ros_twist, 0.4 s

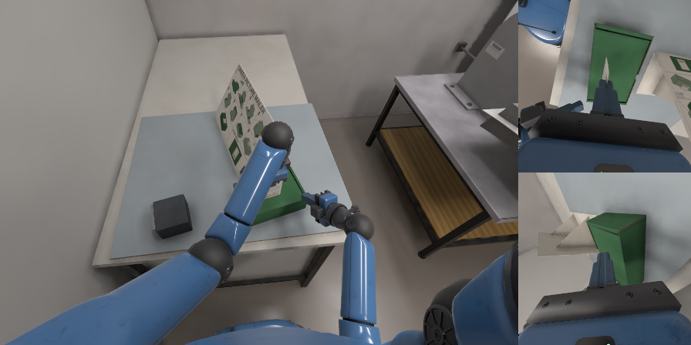R 510 -222 142, 78 36 -52, -54 -4 -84, 0. L 535 -102 215, 9 2 -100, 97 22 9, 0. Base. Camera 103 -10 863, 59 -7 -80, -12 -99 0

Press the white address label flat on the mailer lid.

right_twist: {linear: {x: 0.000, y: 0.000, z: 0.000}, angular: {x: 0.00, y: 0.00, z: 0.00}}
right_gripper: {position: 0.000}
left_twist: {linear: {x: 0.009, y: -0.008, z: -0.062}, angular: {x: -0.04, y: 0.18, z: 0.00}}
left_gripper: {position: 0.000}
cmd_vel: {linear: {x: 0.000, y: 0.000}, angular: {z: 0.000}}
